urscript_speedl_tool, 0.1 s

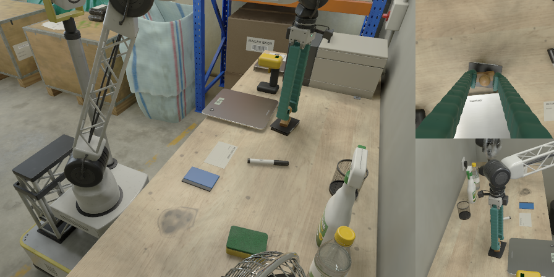R 304 587 936, 0 100 0, -62 0 -78, 46. Camera 665, 0 61 79, 100 0 0

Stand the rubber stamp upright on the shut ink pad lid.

speedl(in_tool([0.000, -0.001, -0.008, 0.00, 0.00, 0.00]), a=5)
rq_move(193)
